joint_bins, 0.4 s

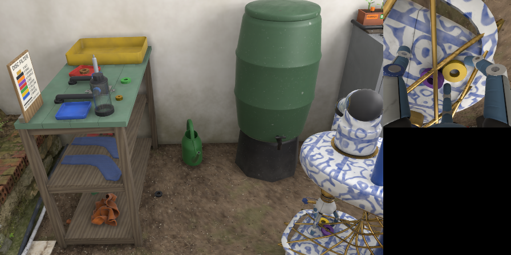R joints 69 113 5 111 6 -44 23, 124 -79 284, 0 0 -100, -14 -99 0, 99, tips 0 -82 147, 39 22 147, -39 22 146. Torso joints 400. Base. Camera -121 1164 1528, 53 -66 -53, -79 -61 -3

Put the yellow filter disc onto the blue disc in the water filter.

128 129 128 125 128 129 128 177 128 128 128 128 128 128 128 128 128 128 128 128 128
